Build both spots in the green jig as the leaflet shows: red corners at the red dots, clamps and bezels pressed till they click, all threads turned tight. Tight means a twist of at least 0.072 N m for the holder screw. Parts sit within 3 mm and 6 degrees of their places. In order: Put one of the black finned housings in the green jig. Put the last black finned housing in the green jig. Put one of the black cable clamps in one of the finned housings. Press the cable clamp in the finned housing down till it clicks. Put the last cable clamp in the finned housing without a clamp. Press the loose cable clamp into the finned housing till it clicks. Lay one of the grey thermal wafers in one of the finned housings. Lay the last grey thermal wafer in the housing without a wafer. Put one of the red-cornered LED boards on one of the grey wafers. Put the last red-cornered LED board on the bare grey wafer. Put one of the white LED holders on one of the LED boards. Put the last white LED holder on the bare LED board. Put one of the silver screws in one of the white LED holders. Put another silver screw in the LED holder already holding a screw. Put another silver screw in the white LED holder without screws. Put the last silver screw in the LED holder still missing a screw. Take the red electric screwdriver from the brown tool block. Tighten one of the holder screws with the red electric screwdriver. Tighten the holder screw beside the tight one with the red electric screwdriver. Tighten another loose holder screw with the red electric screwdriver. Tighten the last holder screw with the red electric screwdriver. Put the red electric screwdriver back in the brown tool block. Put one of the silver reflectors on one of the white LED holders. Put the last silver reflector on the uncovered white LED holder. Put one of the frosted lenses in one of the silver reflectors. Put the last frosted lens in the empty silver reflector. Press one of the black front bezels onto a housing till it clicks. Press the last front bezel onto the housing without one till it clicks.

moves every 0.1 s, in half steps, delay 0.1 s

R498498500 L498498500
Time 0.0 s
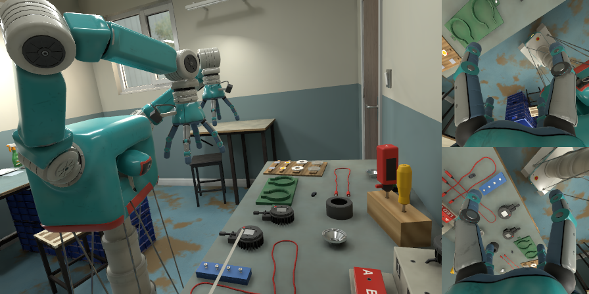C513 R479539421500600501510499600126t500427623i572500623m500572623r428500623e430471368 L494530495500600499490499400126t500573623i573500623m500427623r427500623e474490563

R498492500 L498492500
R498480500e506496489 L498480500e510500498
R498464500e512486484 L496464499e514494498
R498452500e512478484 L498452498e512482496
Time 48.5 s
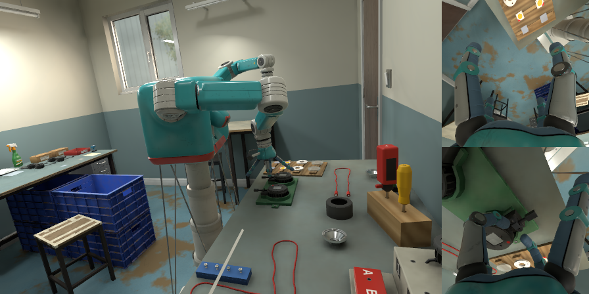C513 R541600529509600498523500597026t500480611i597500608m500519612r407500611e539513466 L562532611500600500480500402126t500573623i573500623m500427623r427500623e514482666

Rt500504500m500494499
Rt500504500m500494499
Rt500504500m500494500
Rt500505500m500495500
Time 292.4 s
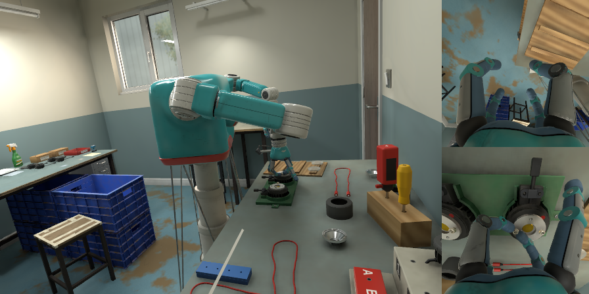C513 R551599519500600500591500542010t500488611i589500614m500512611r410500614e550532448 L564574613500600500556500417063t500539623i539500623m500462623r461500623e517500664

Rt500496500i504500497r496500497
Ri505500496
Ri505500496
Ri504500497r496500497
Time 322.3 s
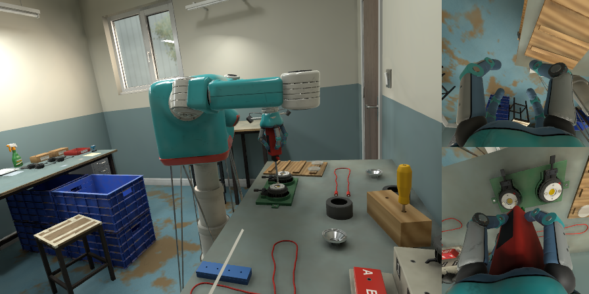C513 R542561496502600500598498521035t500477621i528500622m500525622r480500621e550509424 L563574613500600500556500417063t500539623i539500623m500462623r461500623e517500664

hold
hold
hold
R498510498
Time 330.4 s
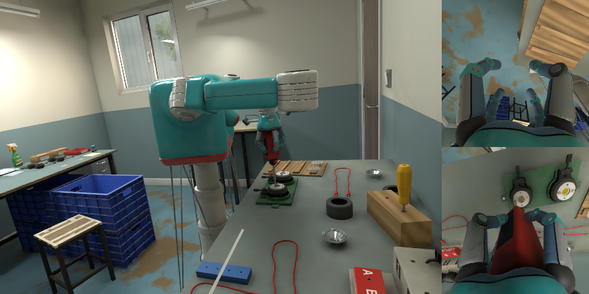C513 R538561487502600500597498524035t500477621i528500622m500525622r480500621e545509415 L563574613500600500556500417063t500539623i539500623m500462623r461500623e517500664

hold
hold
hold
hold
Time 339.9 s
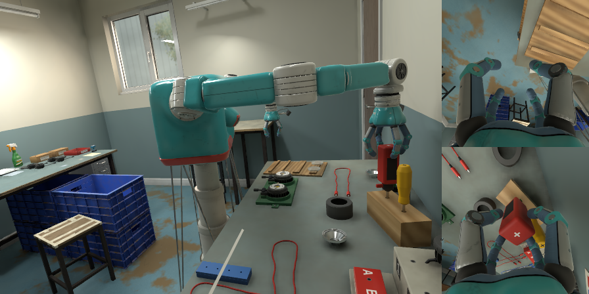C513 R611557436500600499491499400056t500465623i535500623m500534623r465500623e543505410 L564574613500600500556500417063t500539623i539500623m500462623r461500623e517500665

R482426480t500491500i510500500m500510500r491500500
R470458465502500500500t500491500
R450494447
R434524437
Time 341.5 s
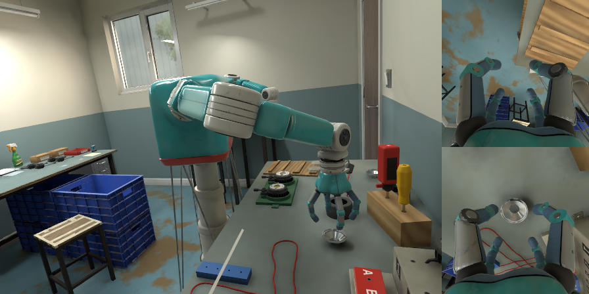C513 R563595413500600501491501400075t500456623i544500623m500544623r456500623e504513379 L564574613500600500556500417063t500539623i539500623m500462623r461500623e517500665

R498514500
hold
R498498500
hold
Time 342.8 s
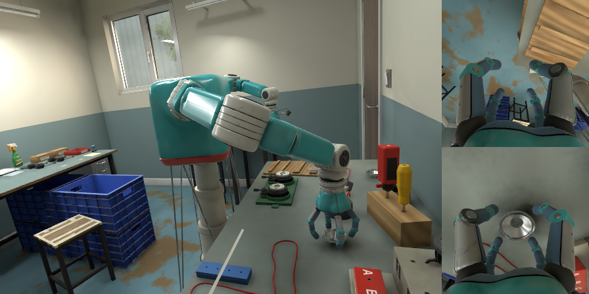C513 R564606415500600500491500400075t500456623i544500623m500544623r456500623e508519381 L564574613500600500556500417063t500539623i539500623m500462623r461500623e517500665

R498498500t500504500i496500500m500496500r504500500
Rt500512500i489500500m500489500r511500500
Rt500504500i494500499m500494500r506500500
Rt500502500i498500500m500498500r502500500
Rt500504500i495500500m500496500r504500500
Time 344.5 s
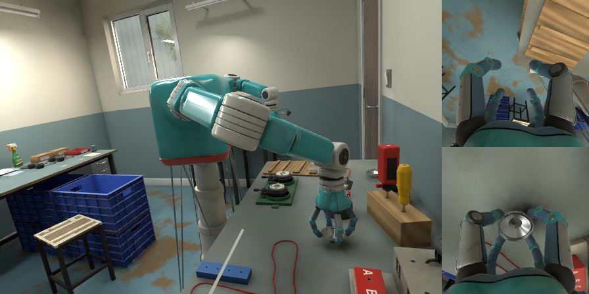C513 R563602416500600500493500400056t500466623i534500623m500535623r465500623e508517381 L564574613500600500556500417063t500539623i539500623m500462623r461500623e517500665

R491450576496480498500
R490450602496474500500
R489454614494470501500
R488460620494468499500
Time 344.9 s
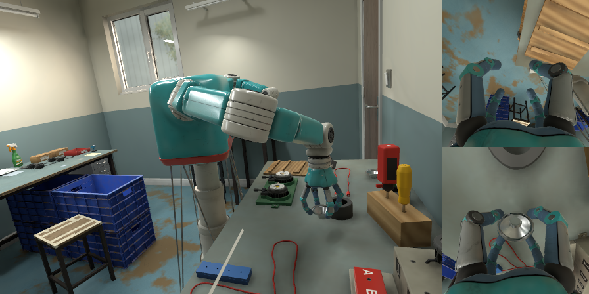C513 R561592436501600496511496401056t500466623i534500623m500535623r465500623e516516385 L564574613500600500556500417063t500539623i539500623m500462623r461500623e517500665

R488464622494468499500
R488466624494466499500
R486468624496466498500e582508579
R486472624496468498500e581504591
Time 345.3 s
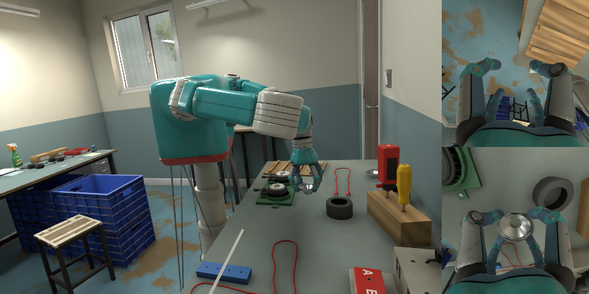C513 R558585463504600492535492407056t500466623i534500623m500535623r465500623e533519399 L564574613500600500556500417063t500539623i539500623m500462623r461500623e517500665

R486474624496468498500
R487478626496466498500
R487480626496466496500
R485484627496466496500
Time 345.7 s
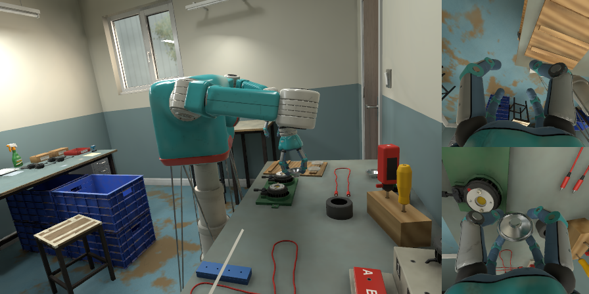C513 R556581490507599490557487419056t500466623i534500623m500535623r465500623e548520423 L564574613500600500556500417063t500539623i539500623m500462623r461500623e517500664

R484488625496466496500
R487496616496468496500
R490506602497474494500
R492514569500482496500
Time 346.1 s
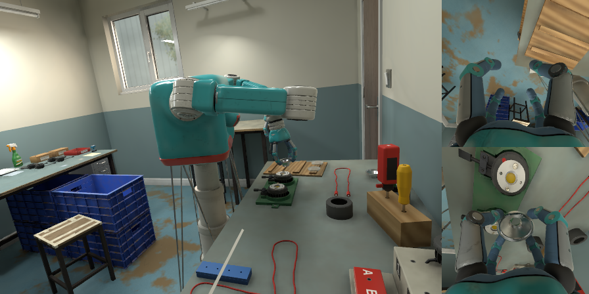C513 R553580512512599489573483433056t500466623i534500623m500535623r465500623e553519443 L564574613500600500556500417063t500539623i539500623m500462623r461500623e517500664

R494518537500490498500
R498512514
R498504504500498500500
R498498500
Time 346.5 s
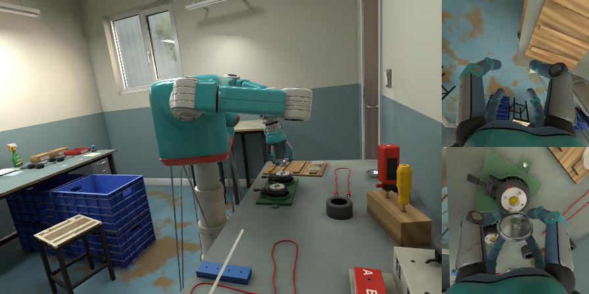C513 R552583520514598489577482438056t500466623i534500623m500535623r465500623e553521454 L564574613500600500556500417063t500539623i539500623m500462623r461500623e517500664

hold
hold
hold
R499506510
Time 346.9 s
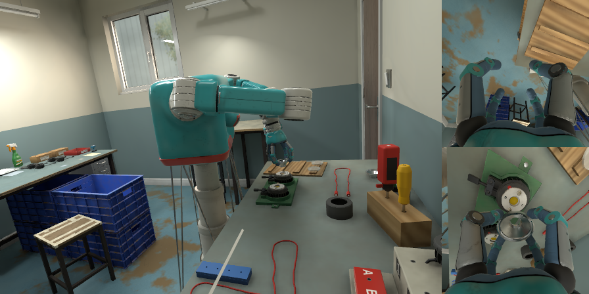C513 R552583520514598489577482439056t500466623i534500623m500535623r465500623e553521454 L564574613500600500556500417063t500539623i539500623m500462623r461500623e517500664

R500516520498500500500
R501522524
R501522524498500500500
R500520516
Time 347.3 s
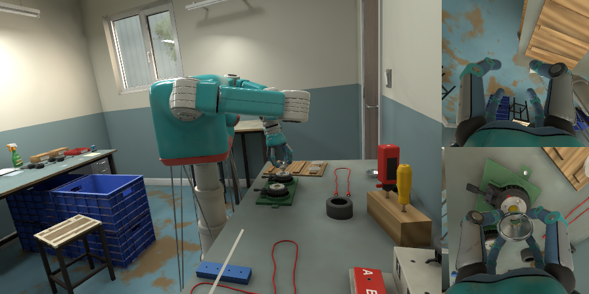C513 R553587524514598488577482439056t500466623i534500623m500535623r465500623e553523458 L564574613500600500556500417063t500539623i539500623m500462623r461500623e517500664

R499516506
R498514500
R498514500
R496508502
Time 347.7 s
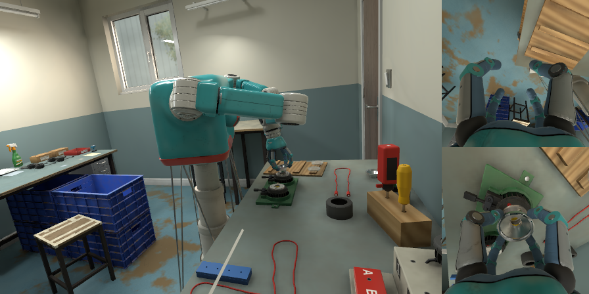C513 R553591525514598487577481439056t500466623i534500623m500535623r465500623e552525461 L564574613500600500556500417063t500539623i539500623m500462623r461500623e517500664

R495500505
R494498503
hold
hold
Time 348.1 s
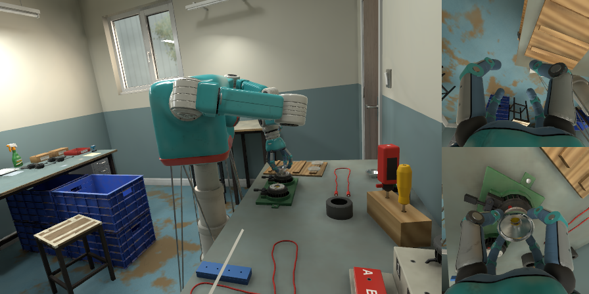C513 R552592526514598487577481439056t500466623i534500623m500535623r465500623e552526461 L564574613500600500556500417063t500539623i539500623m500462623r461500623e517500664

Rt500504499i492501498m499492498r508501498
Rt500501500i497500500m500497500r503500500
Rt500499500i501500500m500501500r499500500
Rt500498500i502500500m500502500r498500500
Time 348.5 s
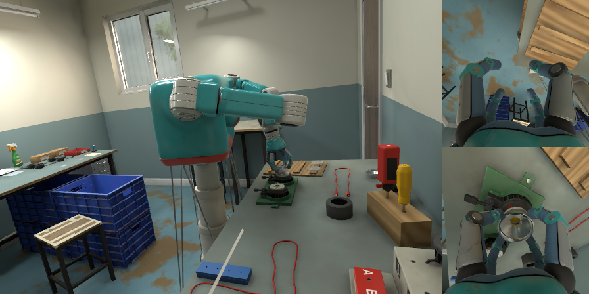C513 R552592526514598487577481439057t500465623i535500624m500536623r465500623e552526461 L564574613500600500556500417063t500539623i539500623m500462623r461500623e517500664

Rt500497500i503500500m500503500r497500500
Rt500496500i504500500m500504500r496500500
Rt500494500i506500500m500505500r495500500
hold
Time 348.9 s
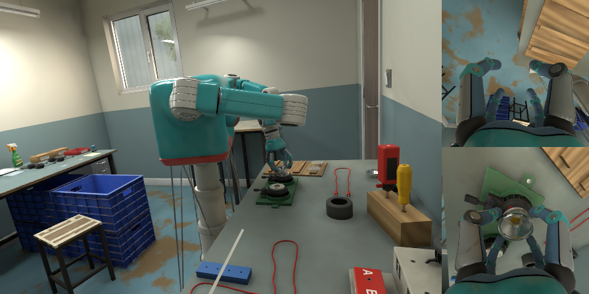C513 R552592526514598487577481439065t500461623i539500623m500540623r461500623e552526461 L564574613500600500556500417063t500539623i539500623m500462623r461500623e517500664

Rr497500500
hold
hold
hold
R500480500
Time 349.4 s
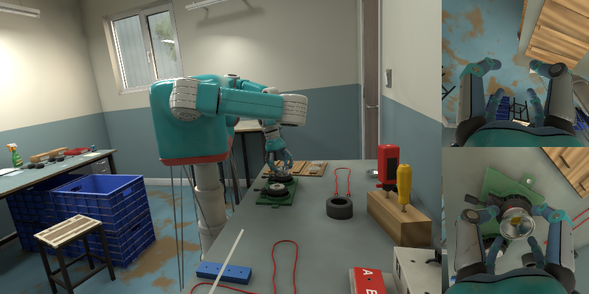C513 R552592526514598487577481439070t500458623i542500623m500542623r458500623e552526461 L564574613500600500556500417063t500539623i539500623m500462623r461500623e517500664

R500462496
R495454478500504500500
R493452455500508502500
R489454423502514504500e505486419
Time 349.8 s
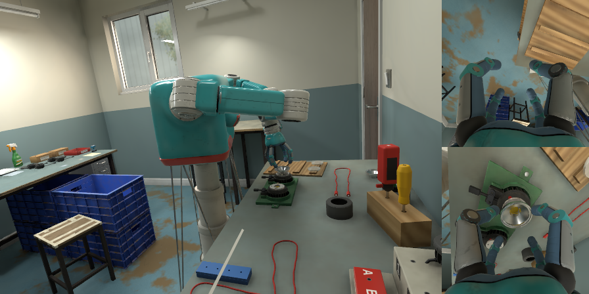C513 R551585523513598487576482437070t500458623i542500623m500542623r458500623e553522459 L564574613500600500556500417063t500539623i539500623m500462623r461500623e517500664

R488458399504518504500e497490392
R486462383504520504500
R484466379504520504500
R484472379504520504500
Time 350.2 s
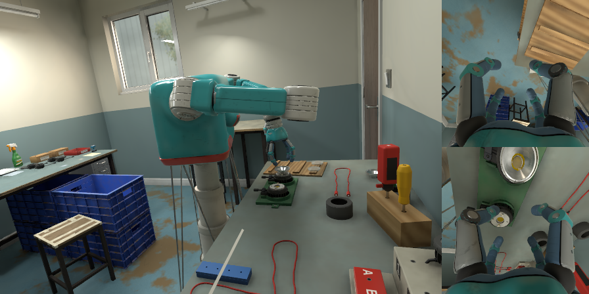C513 R549576500509599489567486427070t500458623i542500623m500542623r458500623e552519437 L564574613500600500556500417063t500539623i539500623m500462623r461500623e517500664

R484476377502522504500
R484478377502522504500
R484480377504522504500
R484482377504520504500
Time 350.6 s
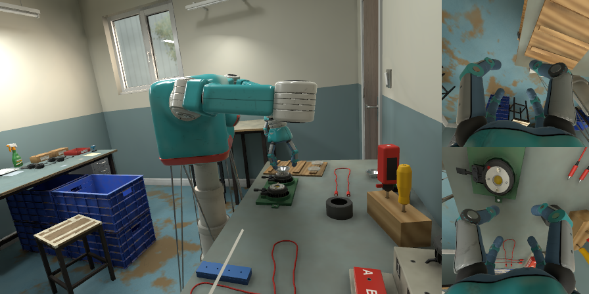C513 R546572474506599492555490417070t500458623i542500623m500542623r458500623e541514409 L564574613500600500556500417063t500539623i539500623m500462623r461500623e517500664

R481484375504520504500
R483488375504522504500
R483492375504522504500
R483494375506522503500
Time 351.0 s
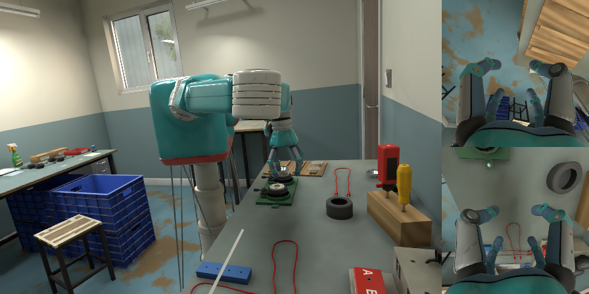C513 R543569447502600495541495409071t500458623i542500623m500542623r458500623e517507385 L564574613500600500556500417063t500539623i539500623m500462623r461500623e517500664

R483498375506522501500
R485506387504520502500
R487514403504516502500
R490520435502510502500
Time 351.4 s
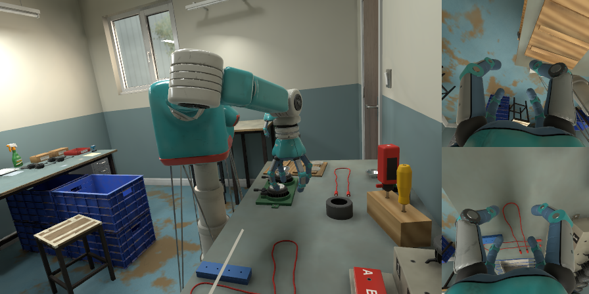C513 R540570421500600499527499404071t500458623i542500623m500542623r458500623e490496375 L563574613500600500556500417063t500539623i539500623m500462623r461500623e517500664

R494522464500506500500
R498512486
hold
R500498500
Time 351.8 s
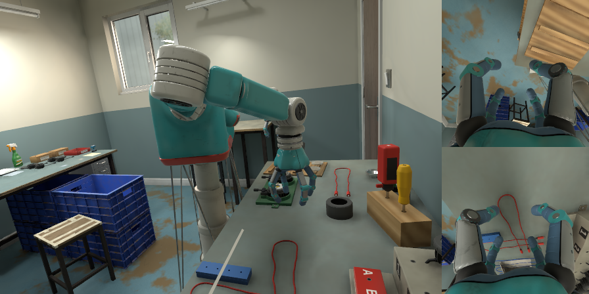C513 R539574414500600500523500403071t500458623i542500623m500542623r458500623e484494375 L564574613500600500556500417063t500539623i539500623m500462623r461500623e517500664

hold
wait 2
B500500497
B500500487
B500500472
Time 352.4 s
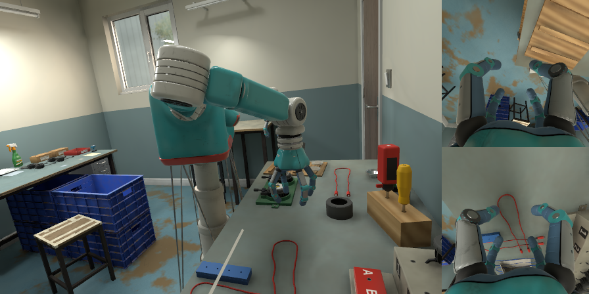C513 R539574414500600500523500403071t500458623i542500623m500542623r458500623e484494375 L564574613500600500556500417063t500539623i539500623m500462623r461500623e517500664

R496498499 B499499458
R496498499 L500498498 B499498446
L502498498 B499497437
B499496429
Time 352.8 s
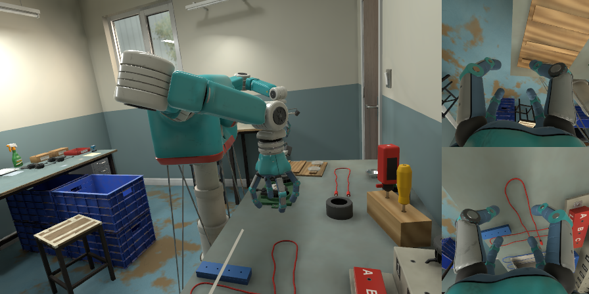C513 R521574407500600500508500400071t500458623i542500623m500542623r458500623e460494376 L577574599500600500543500410063t500539623i539500623m500462623r461500623e539500657

R498498499 B498495425
B498493424
B499491427
B499489432
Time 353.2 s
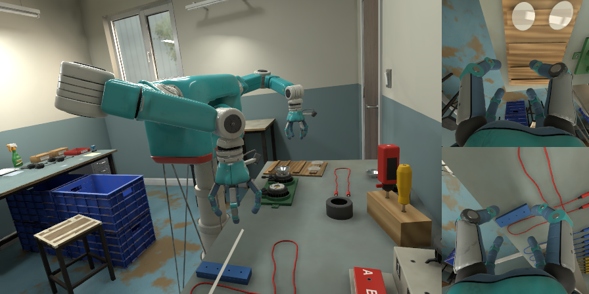C513 R499574402500600500489500401071t500458623i542500623m500542623r458500623e437494382 L589574581500600500525500403063t500539623i539500623m500462623r461500623e560500647

B499487440
R501496502 B499486450
B499484466
B500483478
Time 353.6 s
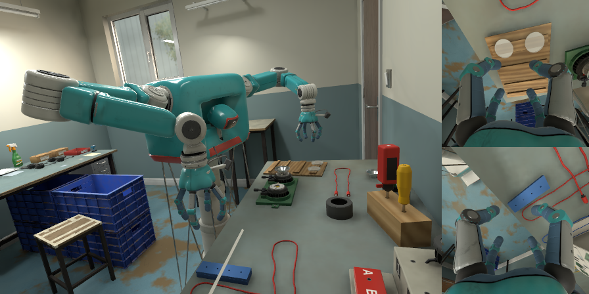C513 R480574400500600500474500403071t500458623i542500623m500542623r458500623e414494392 L597574563500600500510500400063t500539623i539500623m500462623r461500623e580500631

L498498501
R500498503 L497498502
hold
R500498500
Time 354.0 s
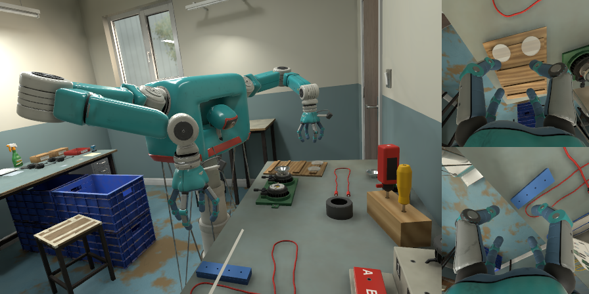C513 R477574401500600500472500404071t500458623i542500623m500542623r458500623e409494395 L598574561500600500507500400063t500539623i539500623m500462623r461500623e583500629

hold
hold
hold
hold
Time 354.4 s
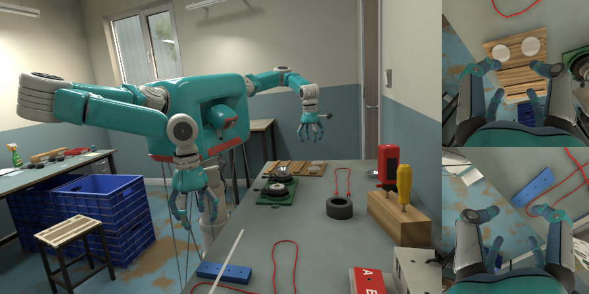C513 R476574401500600500471500404071t500458623i542500623m500542623r458500623e409494395 L598574560500600500507500400063t500539623i539500623m500462623r461500623e584500628

hold
hold
L505500494500492500500t500506500i505500500m500494500r495500500 B500500500
L515502486500482500500
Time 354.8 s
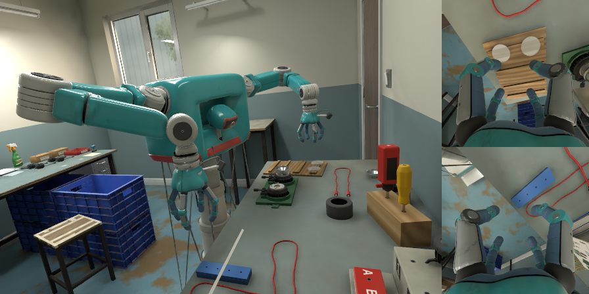C513 R476574401500600500471500404071t500458623i542500623m500542623r458500623e409494395 L598574560500600500508500400064t500539623i539500623m500462623r461500623e584500628

L525506473500466500500r495500500
R504498499 L542512463500450500500
L555516450500438500500
R503498500500498500500 L560514447502430499500
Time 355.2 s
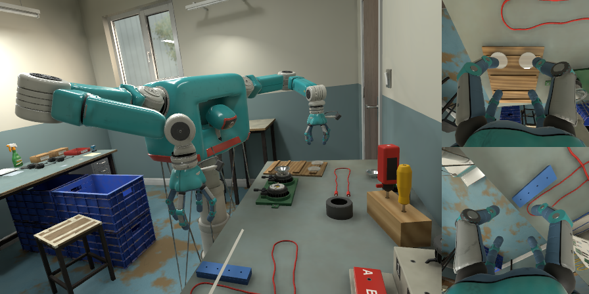C513 R476574401500600500471500404071t500458623i542500623m500542623r458500623e408494396 L607577551499600500542500409075t500544623i543500623m500456623r456500623e590509621

L558514444502426499500
R497496502500500500500 L558516441500426497500
L561518439500426497500
R497498500 L563518437500428497500
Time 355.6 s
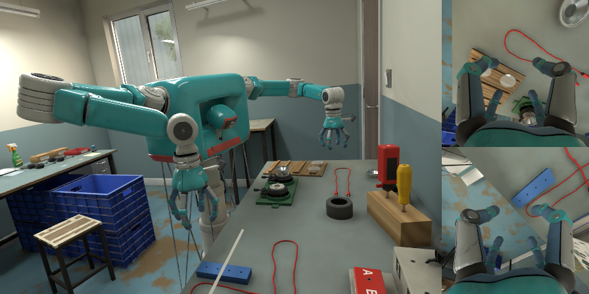C513 R477574401500600500472500404071t500458623i542500623m500542623r458500623e409494395 L620581539499600500584501446075t500544623i544500623m500456623r456500623e596519607

L561520439500428497500
R494498502 L562522439499426498500
L560524440499426498500
L561530442500428497500
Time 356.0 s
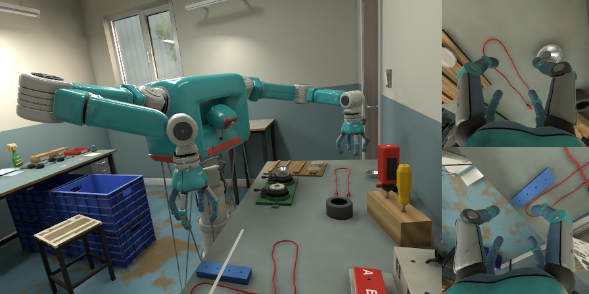C513 R476574401500600500472500404071t500458623i542500623m500542623r458500623e409494395 L634586526499600500600501498075t500545623i544500623m500456623r456500623e600526589

L556536445502434499500
L550540453500442497500
L534540469499460498500
L516534485499478498500
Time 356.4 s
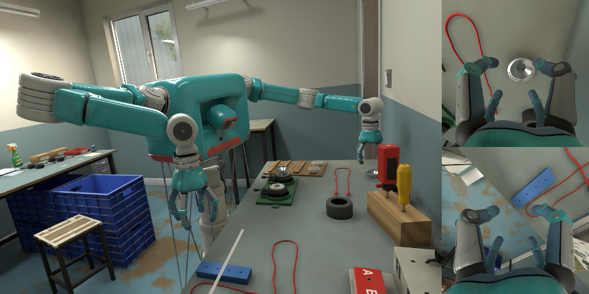C513 R477574401500600500472500404071t500458623i542500623m500542623r458500623e409494395 L644595516499600500592501539075t500545623i544500623m500456623r456500623e599531571

L506518495
hold
hold
hold
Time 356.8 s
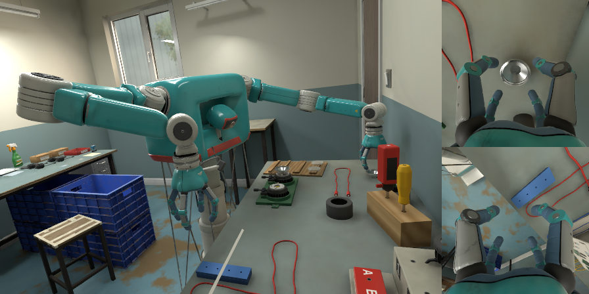C513 R476574401500600500472500404071t500458623i542500623m500542623r458500623e409494395 L645598515500600500591500542075t500545623i544500623m500456623r456500623e599532569

hold
L496512498
L494526495
L495530496
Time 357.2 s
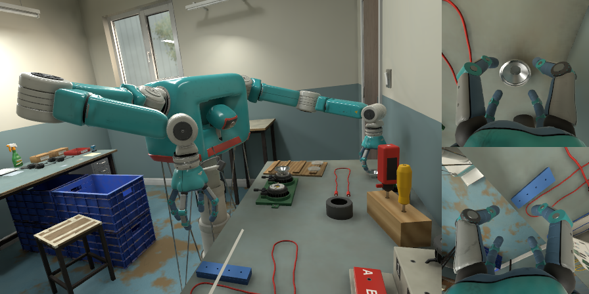C513 R477574401500600500472500404071t500458623i542500623m500542623r458500623e409494395 L645601514500600500591500542075t500545623i544500623m500456623r456500623e598533568

L497526500
L498516501
hold
hold
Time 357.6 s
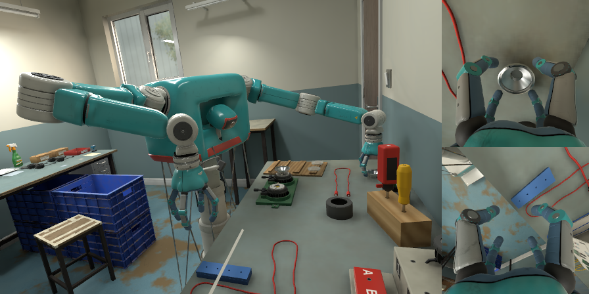C513 R477574401500600500472500404071t500458623i542500623m500542623r458500623e409494395 L645605514500600500591500542075t500545623i544500623m500456623r456500623e597535567

Lt500496500i496500500m500504500r504500500
Lt500488500i489500500m500511500r511500500
Lt500496499i494500499m500506499r506500499
Lt500498500i498500500m500502500r502500500
Lt500499500i499500500m500501500r501500500
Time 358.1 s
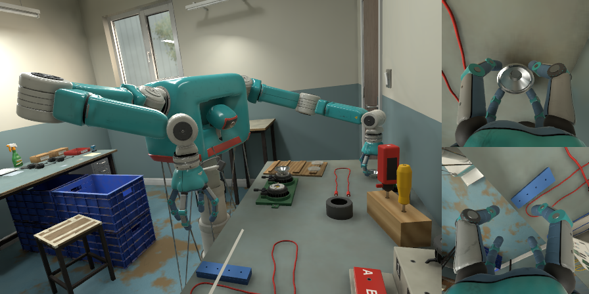C513 R477574401500600500472500404071t500458623i542500623m500542623r458500623e409494395 L645605514500600500591500542062t500538623i537500623m500463623r463500623e597535567

Lt500494499i494500499m500506499r507500499
Lt500497500i497500500m500503500r503500500
Lt500498500i497500500m500503500r503500500
Lt500495499i493500498m500507498r507500498
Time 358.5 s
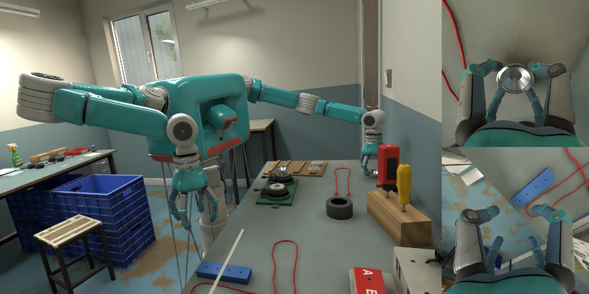C513 R477574401500600500472500404071t500458623i542500623m500542623r458500623e409494395 L645605514500600500591500542058t500536623i536500623m500464623r464500623e597535567

Lt500493499i490500498m500510498r510500498
hold
hold
L498484501t500494498
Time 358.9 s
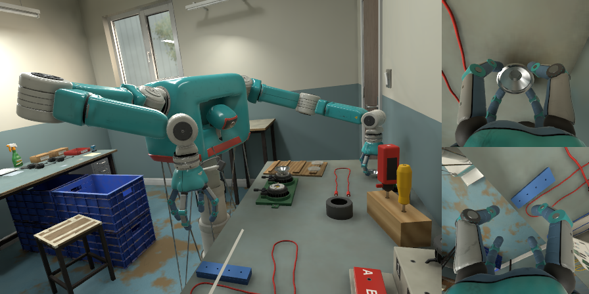C513 R477574401500600500472500404071t500458623i542500623m500542623r458500623e409494395 L645605514500600500591500542056t500535623i535500623m500465623r465500623e597535567

L498468501
L500464500
L498468501
L498480501
